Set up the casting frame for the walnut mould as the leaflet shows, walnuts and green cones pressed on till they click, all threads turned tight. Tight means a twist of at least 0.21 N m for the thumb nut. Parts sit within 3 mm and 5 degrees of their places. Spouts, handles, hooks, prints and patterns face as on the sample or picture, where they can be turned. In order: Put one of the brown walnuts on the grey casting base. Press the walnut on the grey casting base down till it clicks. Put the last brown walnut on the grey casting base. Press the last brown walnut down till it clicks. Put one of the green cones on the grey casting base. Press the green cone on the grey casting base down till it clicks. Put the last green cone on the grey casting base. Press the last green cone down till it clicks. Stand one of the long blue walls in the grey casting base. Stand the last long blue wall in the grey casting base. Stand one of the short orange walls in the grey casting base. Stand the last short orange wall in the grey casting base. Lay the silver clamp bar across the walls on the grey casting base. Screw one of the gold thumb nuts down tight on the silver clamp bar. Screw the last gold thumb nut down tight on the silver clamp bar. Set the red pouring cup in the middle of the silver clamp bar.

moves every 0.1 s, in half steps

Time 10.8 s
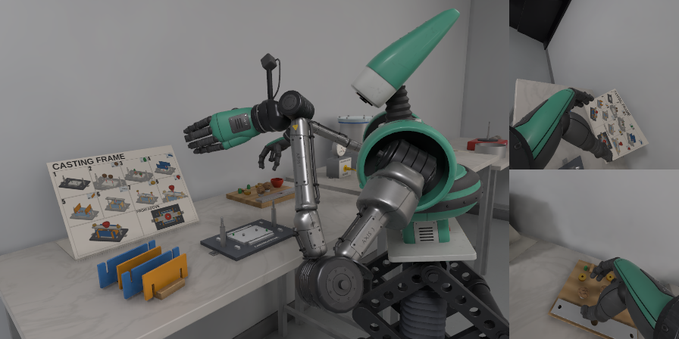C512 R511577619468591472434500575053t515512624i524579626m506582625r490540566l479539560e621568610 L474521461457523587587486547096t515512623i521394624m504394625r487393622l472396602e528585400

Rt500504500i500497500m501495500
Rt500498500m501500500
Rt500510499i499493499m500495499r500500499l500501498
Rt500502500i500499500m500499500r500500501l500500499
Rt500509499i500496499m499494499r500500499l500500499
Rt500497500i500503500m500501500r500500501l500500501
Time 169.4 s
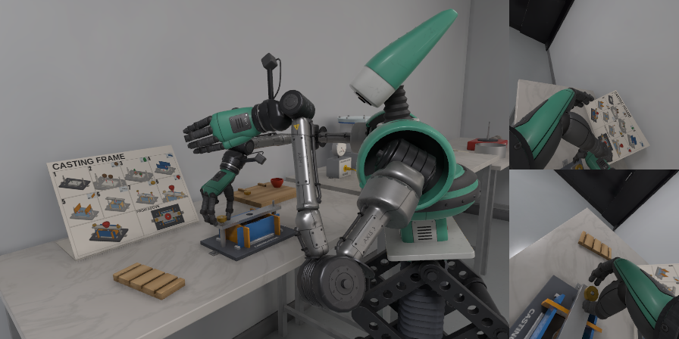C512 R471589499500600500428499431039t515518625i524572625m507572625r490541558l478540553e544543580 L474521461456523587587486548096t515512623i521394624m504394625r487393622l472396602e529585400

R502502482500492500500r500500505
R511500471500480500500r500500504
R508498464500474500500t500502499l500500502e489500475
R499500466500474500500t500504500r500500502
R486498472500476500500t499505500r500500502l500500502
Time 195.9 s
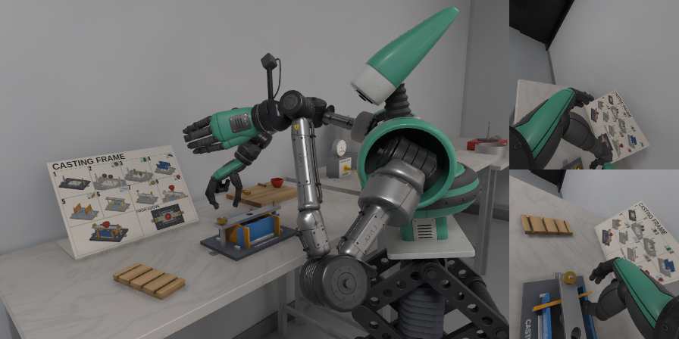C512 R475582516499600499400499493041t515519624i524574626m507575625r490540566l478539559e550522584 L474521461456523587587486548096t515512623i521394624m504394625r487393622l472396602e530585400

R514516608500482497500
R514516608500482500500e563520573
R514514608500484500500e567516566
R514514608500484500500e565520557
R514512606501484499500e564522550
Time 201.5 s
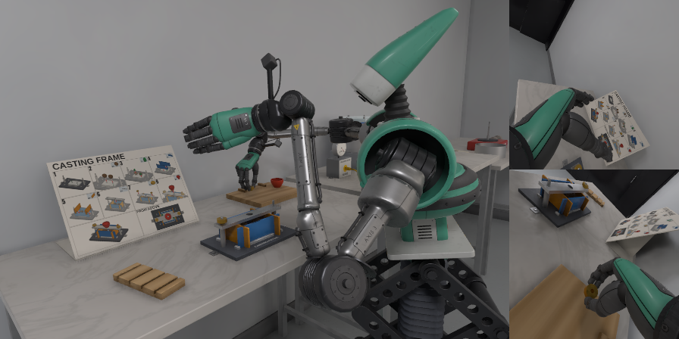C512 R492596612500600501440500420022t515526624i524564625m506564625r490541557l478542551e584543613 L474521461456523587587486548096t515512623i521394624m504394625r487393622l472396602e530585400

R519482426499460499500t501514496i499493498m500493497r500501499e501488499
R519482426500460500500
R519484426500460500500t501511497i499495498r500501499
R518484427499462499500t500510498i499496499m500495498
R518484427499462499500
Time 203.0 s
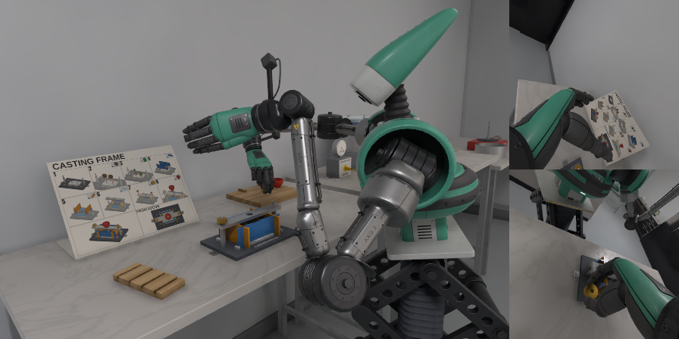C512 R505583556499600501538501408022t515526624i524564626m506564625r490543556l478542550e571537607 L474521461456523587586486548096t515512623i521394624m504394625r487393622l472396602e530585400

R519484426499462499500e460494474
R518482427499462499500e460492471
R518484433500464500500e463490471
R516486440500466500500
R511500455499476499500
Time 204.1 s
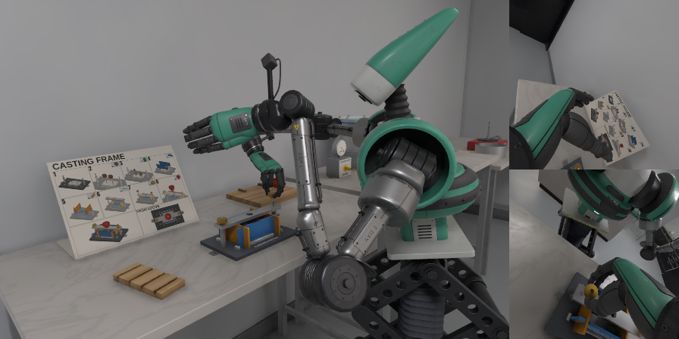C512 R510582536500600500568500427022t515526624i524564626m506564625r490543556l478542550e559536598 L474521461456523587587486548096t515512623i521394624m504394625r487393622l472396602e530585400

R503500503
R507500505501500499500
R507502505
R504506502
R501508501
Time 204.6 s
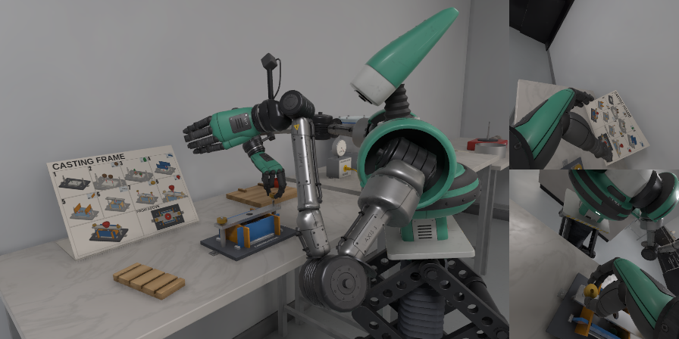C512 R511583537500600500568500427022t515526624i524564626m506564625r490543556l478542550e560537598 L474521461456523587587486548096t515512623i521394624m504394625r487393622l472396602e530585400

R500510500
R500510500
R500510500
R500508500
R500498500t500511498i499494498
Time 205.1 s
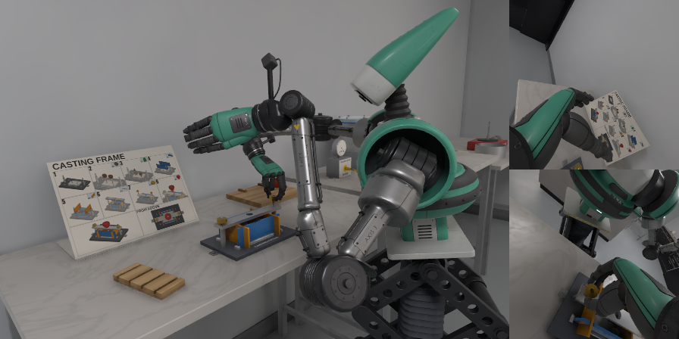C512 R511584537500600500568500427022t515526624i524563626m506563625r490543556l478542550e560538599 L474521461456523587587486548096t515512623i521394624m504394625r487393622l472396602e530585400

Rm499495499
Rt500512497
hold
hold
hold
Rt500509498i500495498
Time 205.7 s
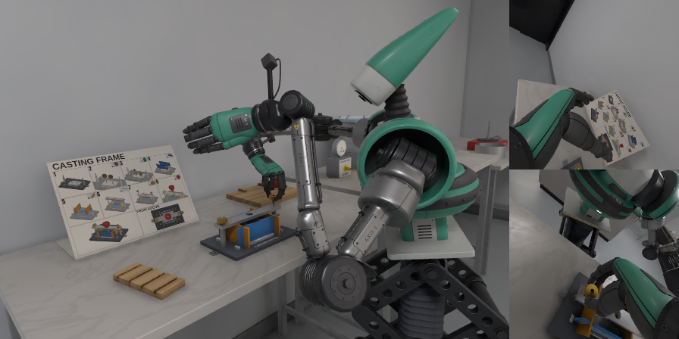C512 R511584537500600500568500427022t514527624i524563625m505564626r490543556l478542550e560538599 L474521461456523587587486548096t515512623i521394624m504394625r487393622l472396602e530585400

R501500501
R503500503
Ri499496499
R500498503
R497498500
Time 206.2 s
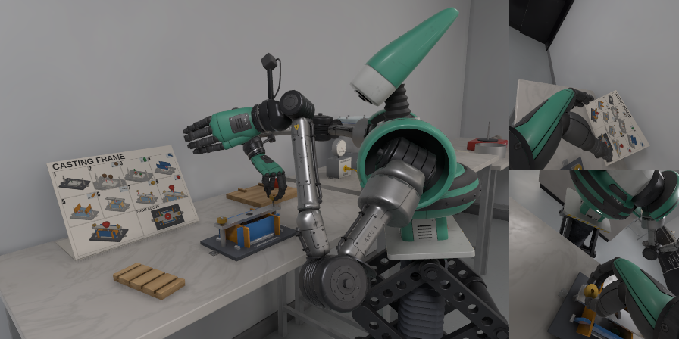C512 R511584537500600500568500427022t514527624i524563625m505564626r490543556l478542550e560538599 L474521461456523587587486548096t515512623i521394624m504394625r487393622l472396602e530585400

R496500498
hold
R499500499
R500498497
R502500496
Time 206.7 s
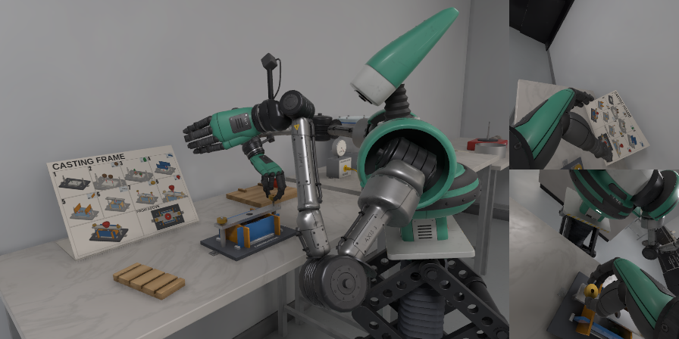C512 R511584537500600500568500427022t514527624i524563625m505564626r490543556l478542550e559538598 L474521461456523587587486548096t515512623i521394624m504394625r487393622l472396602e530585400

hold
R503498497
R504498499
hold
R503500503
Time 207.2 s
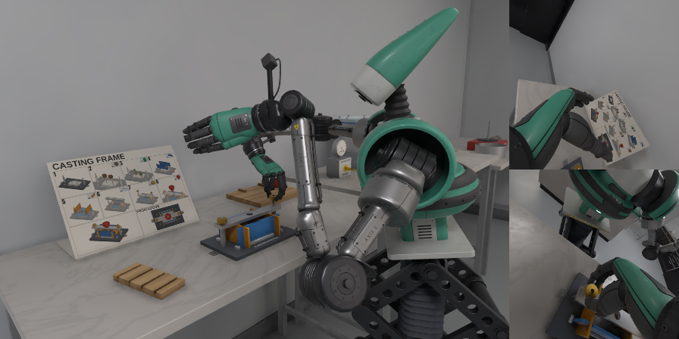C512 R512584536500600500568500427022t514527624i524563625m505564626r490543556l478542550e560538598 L474521461456523587587486548096t515512623i521394624m504394625r487393622l472396602e530585400

R503500503
R501500504t502509498
hold
R500500503
hold
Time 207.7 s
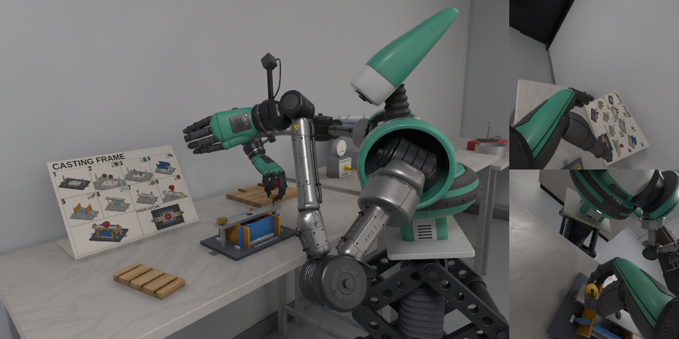C512 R512584537500600500568500427022t515526624i524563625m505564626r490543556l478542550e560538599 L474521461456523587587486548096t515512623i521394624m504394625r487393622l472396602e530585400

hold
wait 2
R500504500
R500508500
R500512500
R500498500t500511497i499494498m501495498
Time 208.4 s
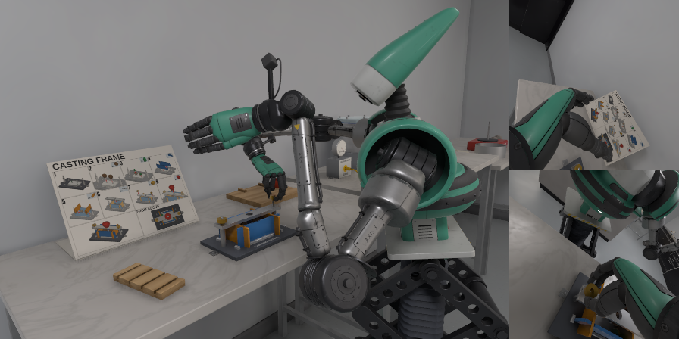C512 R512585537500600500568500427022t516526624i524563625m505563625r490543556l478542550e560538599 L474521461456523587587486548096t515512623i521394624m504394625r487393622l472396602e530585400

Rt500512497m501495498
hold
hold
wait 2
R500500500t500509498i498495499m500495498
R499502499
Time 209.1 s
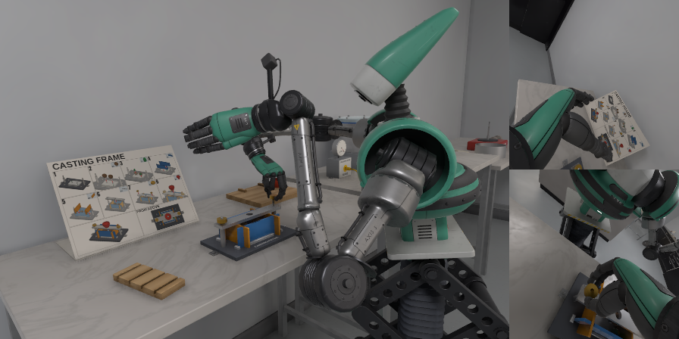C512 R512584537500600500568500427022t515527624i525563625m506564625r490543556l478542550e560538599 L474521461456523587587486548096t515512623i521394624m504394625r487393622l472396602e530585400

R497506500501500501500
R497508500
R500498500500500500500t500511498i499494498
hold
Rt501512497
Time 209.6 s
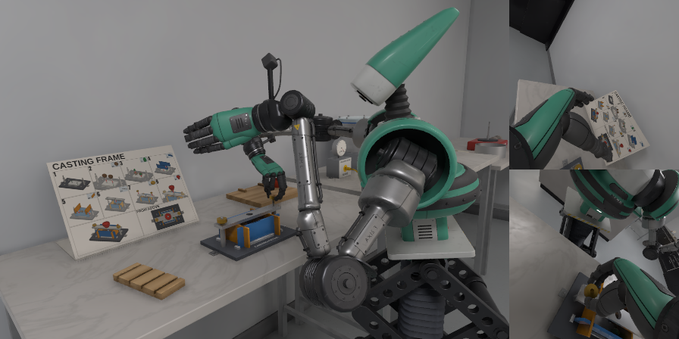C512 R511584537500600501568500427022t514526624i524563625m506563625r490543556l478542550e560538599 L474521461456523587586486548096t515512623i521394624m504394625r487393622l472396602e530585400

hold
hold
hold
R500500500t501509498
R501500501
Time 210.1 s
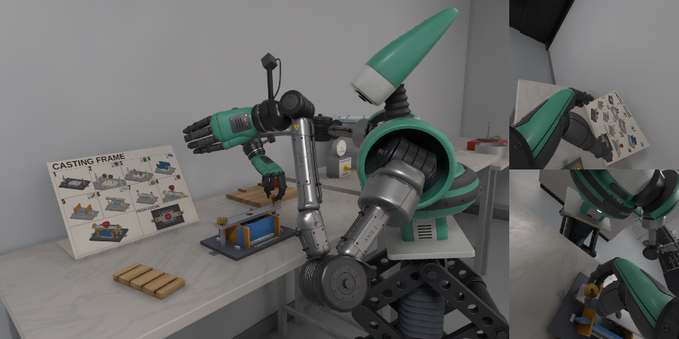C512 R511584537500600500568500427022t515527624i524563625m506564625r490543556l478542550e560538599 L474521461456523587587486548096t515512623i521394624m504394625r487393622l472396602e530585400

R503500503
R501500504i499495499
R498500504
R496498501
R494500500
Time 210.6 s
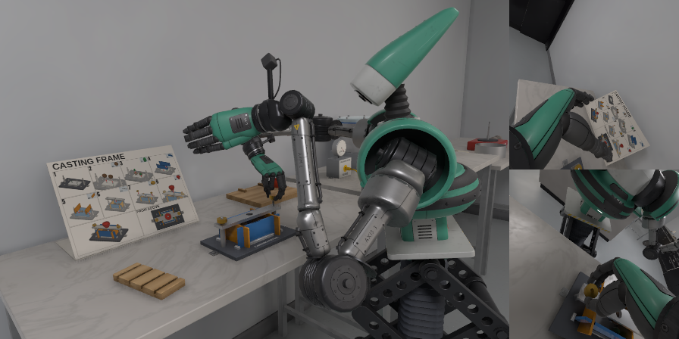C512 R511584538500600500568500427022t515526624i524563625m506564625r490543556l478542550e560538599 L474521461456523587587486548096t515512623i521394624m504394625r487393622l472396602e530585400

R494500497
R497500494
R500500494
R502500496
R504498496
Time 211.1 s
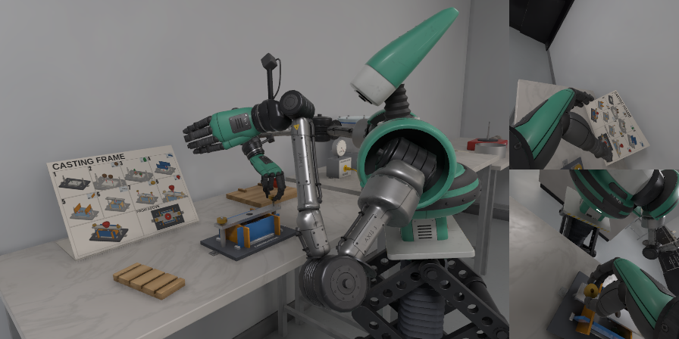C512 R511584537500600501568500427022t515526624i524563625m506564625r490543556l478542550e559538598 L474521461456523587587486548096t515512623i521394624m504394625r487393622l472396602e530585400

R504500496
R506500497
R506498500
R506498503
R504500504
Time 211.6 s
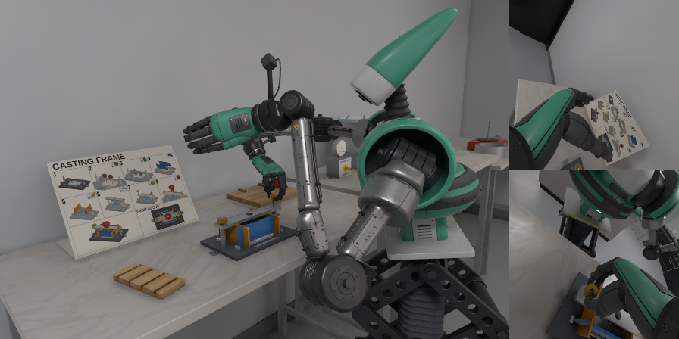C512 R512584537500600501568500427022t515526624i524563625m506564625r490543556l478542550e560539599 L474521461456523587587486548096t515512623i521394624m504394625r487393622l472396602e530585400

R503500506
R500498506
hold
hold
hold
R500502500
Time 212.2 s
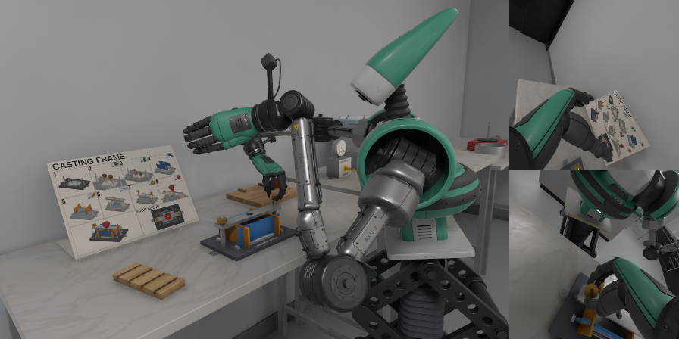C512 R512584538500600500568500427022t515526624i524563625m506564625r490543556l478542550e560539599 L474521461456523587587486548096t515512623i521394624m504394625r487393622l472396602e530585400

R500504500
R500508500
R500510500
R500498500t501512498i498493498
Rt501513497
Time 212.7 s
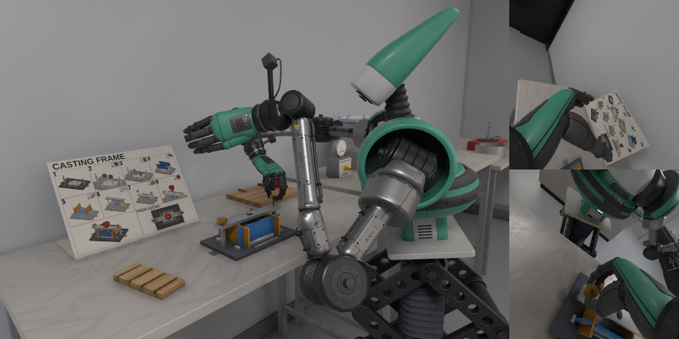C512 R512584538500600500568500427022t515526625i524563625m506563625r490543556l478542550e560539599 L474521461456523587587486548096t515512623i521394624m504394625r487393622l472396602e530585400

hold
hold
Rt501512497
hold
Rt501509498i499494498m500496499
R499496499499500501500
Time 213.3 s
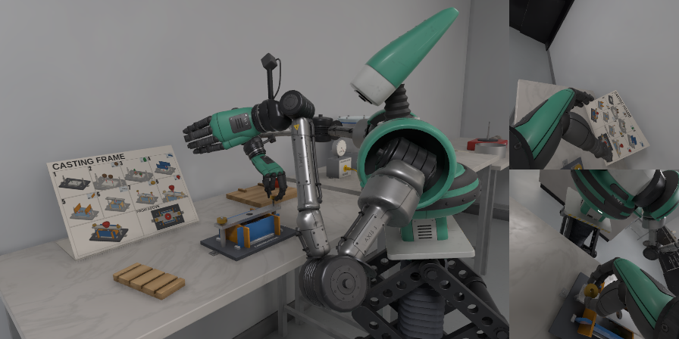C512 R512584538500600500568500427022t515526625i524563625m506564625r490543556l478542550e560539599 L474521461456523587587486548096t515512623i521394624m504394625r487393622l472396602e530585400

R497492497
R497492494499500501500
R496494493499500501500
R497496494
hold
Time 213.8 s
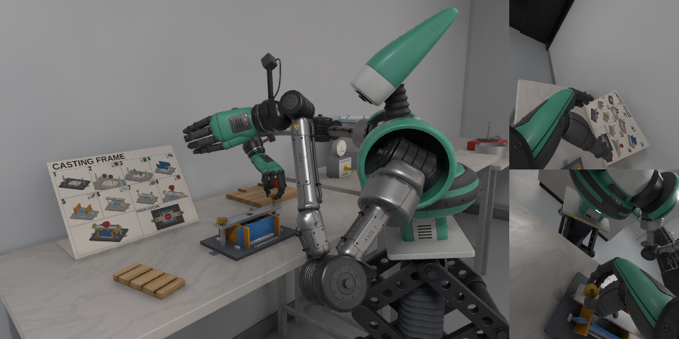C512 R511583536499600499568500427022t515526625i524563625m506564625r490543556l478542550e560539599 L474521461456523587587486548096t515512623i521394624m504394625r487393622l472396602e530585400

hold
R500500500
R500502500
R501506499
R501508499
R500510500
R500510500
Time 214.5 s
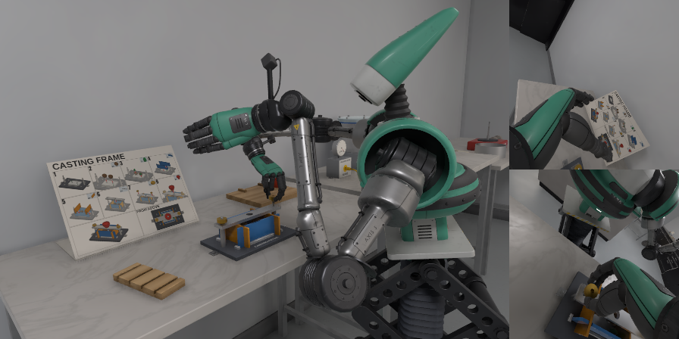C512 R511585536499600499568500427022t515526625i524563625m506563625r490543556l478542550e560539599 L474521461456523587587486548096t515512623i521394624m504394625r487393622l472396602e530585400

R500512500
R500512500
R500512500
R501510499
R501510499
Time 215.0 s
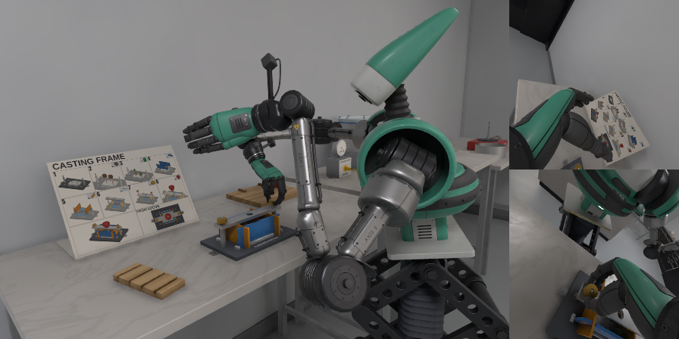C512 R511588536499600499568500427022t515526625i524563625m506563625r490543556l478542550e560541599 L474521461456523587587486548096t515512623i521394624m504394625r487393622l472396602e530585400

hold
R500498500t500512497
Rt500513496m500496498
Rt500513497m500495498
hold
R501500499i498493498
hold
Rt501512497i499494498
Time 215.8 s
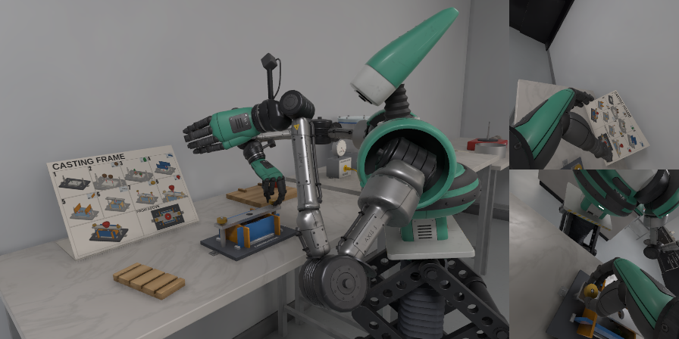C512 R511588536499600499568500427022t515526624i524563625m506563625r490543556l478542550e560541599 L474521461456523587587486548096t515512623i521394624m504394625r487393622l472396602e530585400

R500500500500518500500m500496498
R501500499500546500500t500511498i499495499m500496499
R501500499500574500500t500510498m500497499
R501500499499592499500t501510498e571494549
R501502499499598499500t502511497
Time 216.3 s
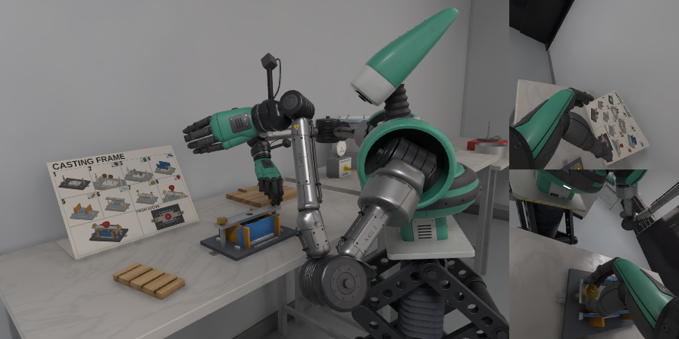C512 R511588536499600500521500402022t513526624i524562625m506564625r490543556l478542550e569541606 L474521461456523587587486548096t515512623i521394624m504394625r487393622l472396602e530585400

R501502499500596500500t503512497m500496498
R501502499499578501500t502506499i499498499m500498499
R501502499499554501500t501500500i500501500m500500501
R501502499500528500500t500499500m500501500
R502502496500512500500t501498500i500502500m500502500
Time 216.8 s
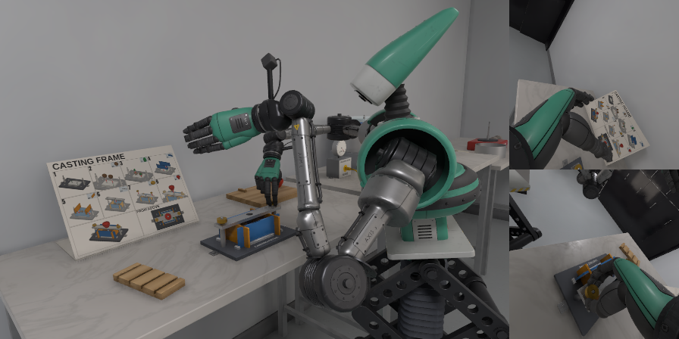C512 R511588536499600499471499404025t512524624i524563625m506565626r490543556l478542550e581540612 L474521461456523587587486548096t515512623i521394624m504394625r487393622l472396602e530585400

R500502494t501498500i500503500m500502499
R499504493t501497500i500504500m500504500e494494497
R498504491t502494500i500509500m500508500r500498503l500499501
R496502490t503495500r500498506l501498505
R505502488500494500500r500499505l500498504
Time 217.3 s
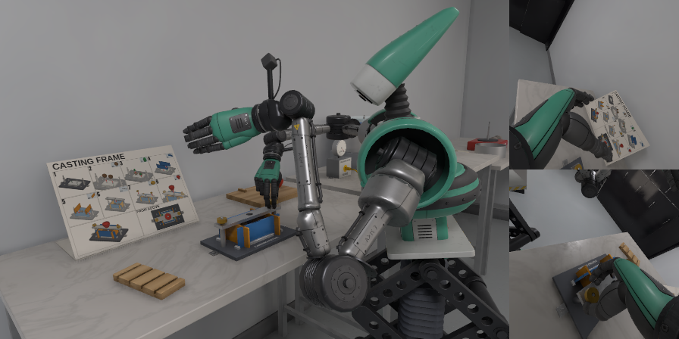C512 R510589534499600499471499404042t514516624i524572625m506573625r490541560l479540553e580539611 L474521461456523587587486548096t515512623i521394624m504394625r487393622l472396602e530585400

R519500483500484500500t503500500r500499503l501498506
R527500476500476500500r500500502l500499504
R521498470500474500500t501504500r500500502l500499504
R507500469500476500500r500500502l500500502
R493500471500476500500t499503500r500500502
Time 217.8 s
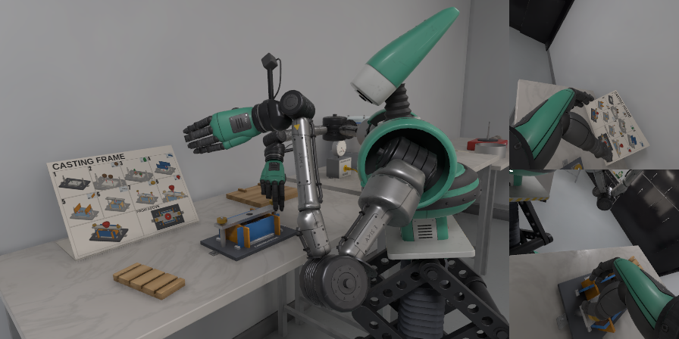C512 R514589528499600499490499400041t517517625i524573625m506574625r490540563l478539559e576540610 L474521461456523587586486548096t515512623i521394624m504394625r487393622l472396602e530585400

R483500481500474500500r500500502l501500501
R474498489500474500500t497502500r500500502
R469498501500476500500t494502500
R468500513500476500500t491499500e468500480
R475502526500474500500t489494500e481500488
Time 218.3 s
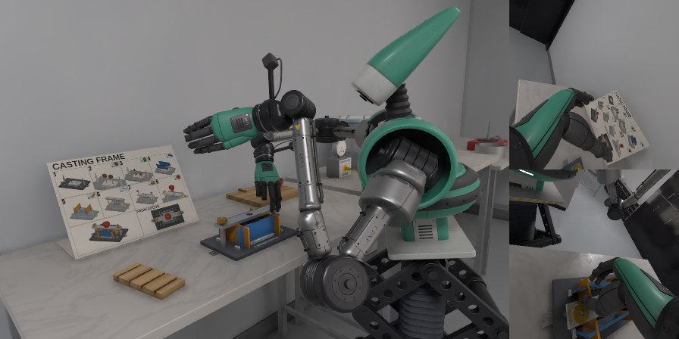C512 R509588526499600499512499401030t517528624i524573625m506574625r490540565l479539560e567541604 L474521460455523587586486548096t515512623i521394624m504394625r487393622l472396602e530585400

R487502536500474500500t491490500e493502495
R505502538500474500500t495488501e500504500
R519502536500474500500t499489501e508504506
R528500526500476500500t502493501e514504509
R535498517500476500500t504497500e514502509
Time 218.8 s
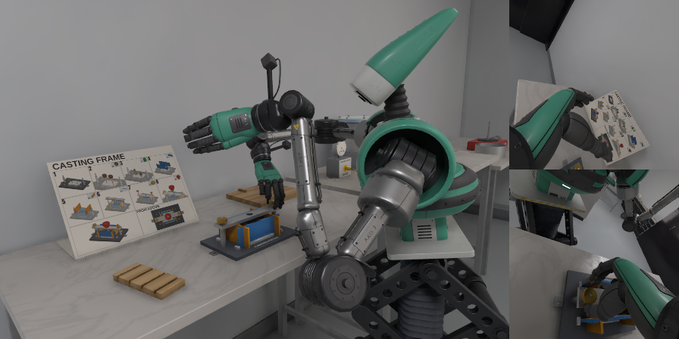C512 R512589534499600499533499406045t510514624i524573625m506574625r490540565l479539560e567542605 L474521461456523587587486548096t515512623i521394624m504394625r487393622l472396602e530585400

R537498505500476500500t505500500e507500505
R537500493500474500500t505502500e501500501
R528498483500474500500t504504500
R520498477500476500500t502506500
R506500473501476499500t500507500
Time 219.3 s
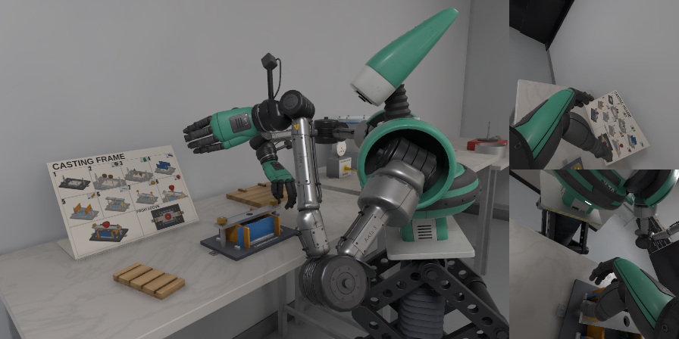C512 R519589531499600499553500415044t518514625i524573625m506574625r490540565l479539560e567542604 L474521461456523587587486548096t515512623i521394624m504394625r487393622l472396602e529585400

R493500471500474500500t498507500
R481500476500474500500t496506499
R471500483500476500500t492504499
R466502495500482500500t490498500
R464502508500490500500t490493501
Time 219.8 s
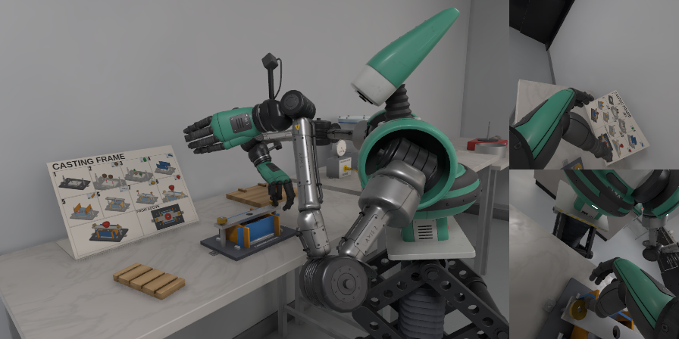C512 R515589527499600499568500427031t515528623i524573625m506574625r490540565l479539560e558542598 L474521460455523587586486548096t515512623i521394624m504394625r487393622l472396602e530585400

R472502523t493491501
R481502530t497490501
R497502532t500492501e512494511
R508500530t502495501
R520498525t504497500
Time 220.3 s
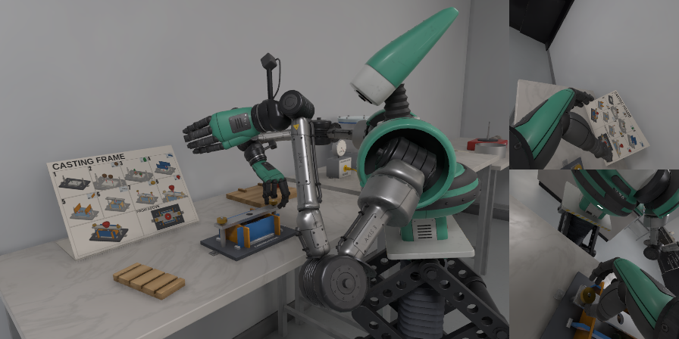C512 R513589534499600499568500427044t510515625i524573625m506574625r490540565l479539560e559542598 L473521461456523587587486548096t515512623i521394624m504394625r487393622l472396602e530585400

R529500517t504500500
R532500506t505503500
R532500493t504505500
R526500482t503507500
R517498474t501507499
